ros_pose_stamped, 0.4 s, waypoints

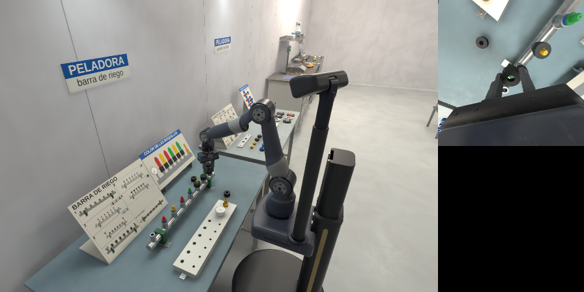R 480 -16 160, 1 0 -100, 60 80 0, 36. Base. Camera -69 985 925, 38 -80 -47, -90 -43 -1
pose: {position: {x: 0.4803, y: -0.0157, z: 0.1602}, orientation: {x: 0.317, y: 0.948, z: -0.001, w: 0.004}}
gripper: {position: 0.0359}
base: {forward: 0.0000, left: 0.0000, turn_left: 0.000}

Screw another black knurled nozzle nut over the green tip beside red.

pose: {position: {x: 0.5037, y: 0.0855, z: 0.1737}, orientation: {x: 0.079, y: 0.997, z: 0.002, w: 0.001}}
gripper: {position: 0.0279}
